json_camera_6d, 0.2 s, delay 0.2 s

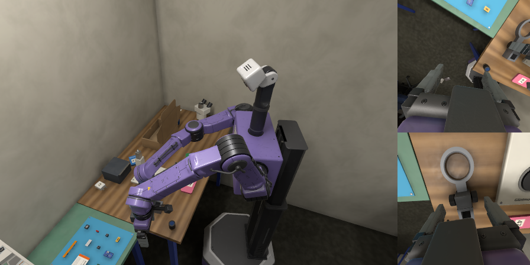R -246 339 1177, -2 77 64, 22 -62 75, 94. L -194 373 891, -2 77 63, 6 -63 77, 94. Base. Camera 1084, 2 -77 -63
{"right": {"position": [-0.246, 0.339, 1.177], "rotation": [-0.975, -0.154, 0.161, 0.222, -0.618, 0.754], "gripper": 0.094}, "left": {"position": [-0.194, 0.373, 0.891], "rotation": [-0.998, -0.054, 0.037, 0.063, -0.631, 0.773], "gripper": 0.094}, "base": [0.000, 0.000, 0.000]}

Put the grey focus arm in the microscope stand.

{"right": {"position": [-0.247, 0.369, 1.202], "rotation": [-0.973, -0.162, 0.166, 0.231, -0.610, 0.758], "gripper": 0.094}, "left": {"position": [-0.195, 0.373, 0.891], "rotation": [-0.998, -0.054, 0.037, 0.063, -0.631, 0.773], "gripper": 0.094}, "base": [0.000, 0.000, 0.000]}
